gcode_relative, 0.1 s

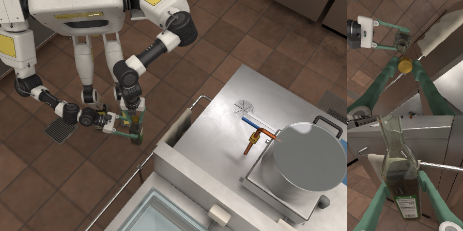R 553 193 844, 25 92 -31, 97 -26 1, 61. L 583 200 1023, 0 0 -100, 19 98 0, 31. Camera 1295 249 2390, -46 8 -88, 13 99 2

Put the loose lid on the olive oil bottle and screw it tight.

T1 G91 G1 X0.0 Y0.0 Z0.0 A0.0 B0.0 C0.0 S51.8
T2 G91 G1 X-1.4 Y-4.2 Z0.2 A-0.3 B0.3 C0.7 S0.0
